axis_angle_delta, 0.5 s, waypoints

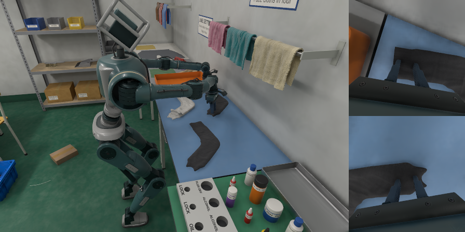R 571 10 816, 11 -9 -99, -65 -76 0, 33. L 667 295 820, 29 2 -96, 10 -99 1, 33. Base. Camera 56 -1054 1472, 20 83 -52, 97 -23 0

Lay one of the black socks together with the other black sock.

right position: 0.0 -0.1 -0.4; rotation: 0.04 -0.48 -0.87 0.1
left position: 0.2 0.0 -0.6
base: 0.0 0.0 0.0
